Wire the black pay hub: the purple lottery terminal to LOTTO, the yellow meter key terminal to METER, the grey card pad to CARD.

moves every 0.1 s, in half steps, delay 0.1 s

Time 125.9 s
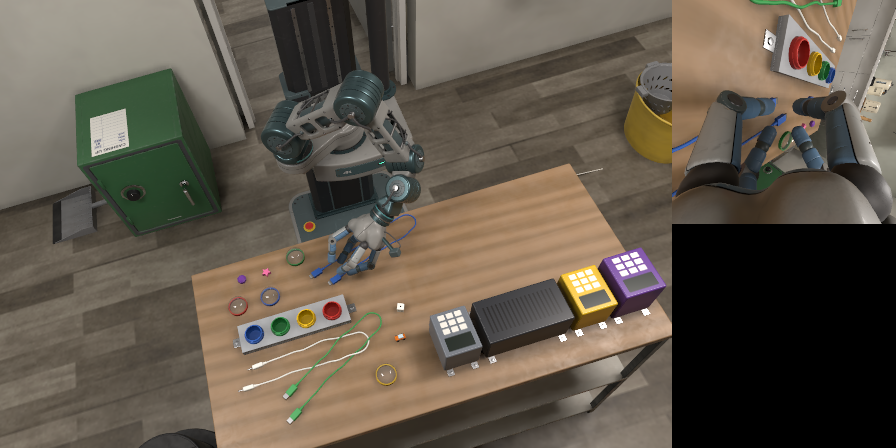C557 R463836429435562456424444533040t500470657i529500657m500529657r471500657e484738483

R480530486r499500500
R488526491e501520492
R496520494i501500500e499520497
R496512499e501508498
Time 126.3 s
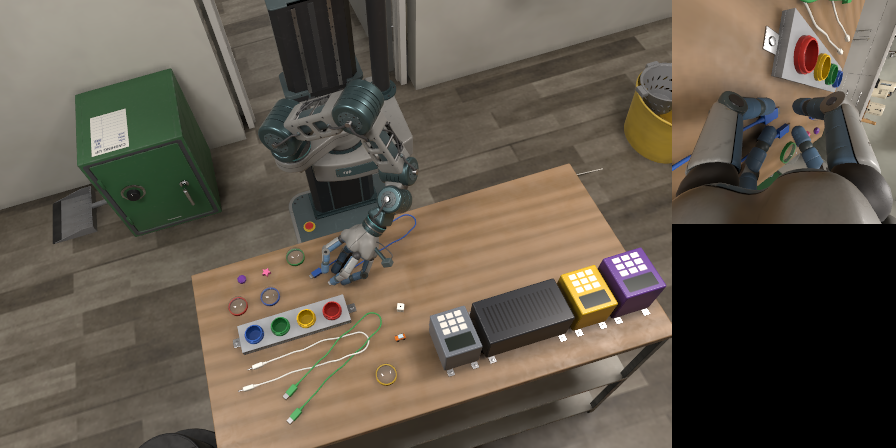C557 R459842426436563456423445533039t500471658i529500658m500529658r471500657e483742479

Re501504498
R500502500t500499500
hold
hold
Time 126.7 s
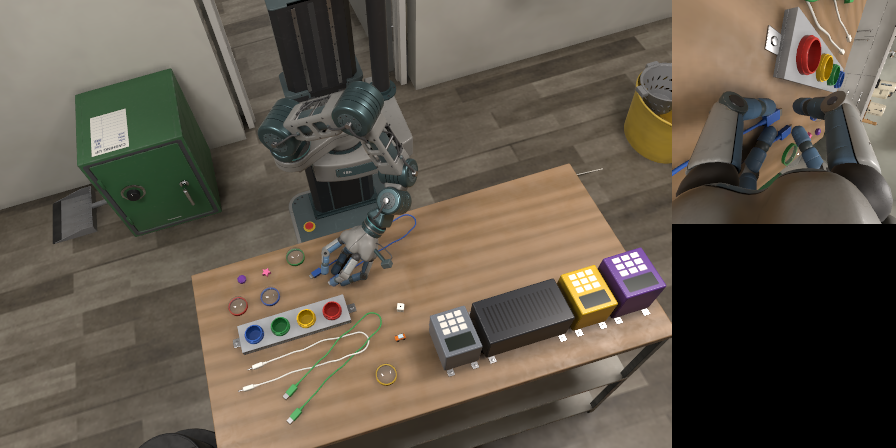C557 R459843426436563456423445533038t500472657i529500657m500529658r472500657e483743479

R500506500t500504500i495500500m500494499r504500500
R500510500500498500500
R500510500t500504501i495500500m500495500r503500501
Rt500498501i495500500m500496500r498500501
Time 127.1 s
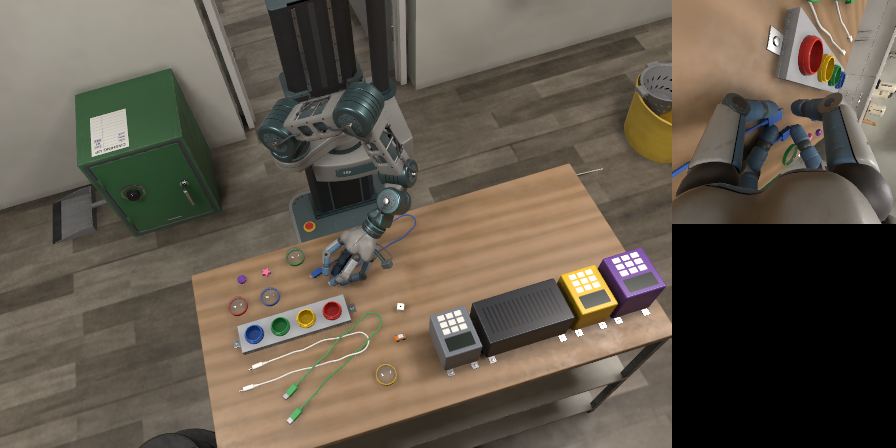C557 R459844425436563455423445533029t500476657i525500657m500524657r476500656e483743479

Rt500499500i498500499m500499500r499500500
R498508499t500502498i495500497m500495497r504500498
Rt500505498i491500496m500492496r508500497
R500504500
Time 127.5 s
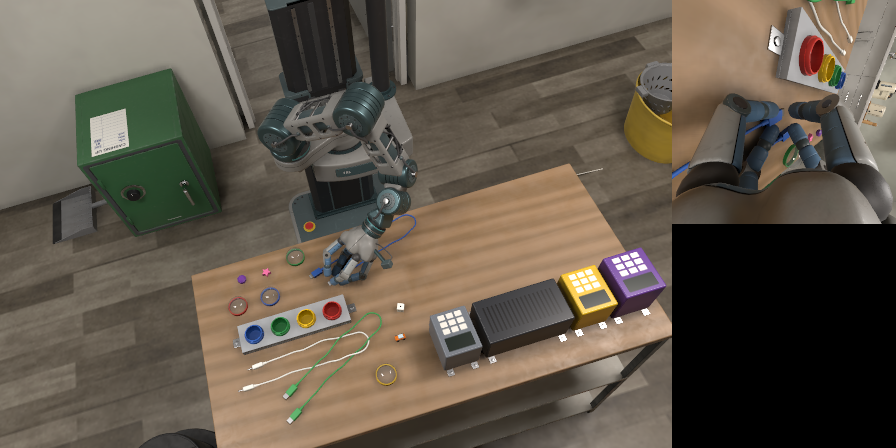C557 R459844426436563455423445533023t500478656i520500656m500520656r478500656e483743479

R500494500i495500498
R500482500
R503458503t500503499i501500500m500501500r506500498
R507444505t500501500i505500502m500504502r502500499
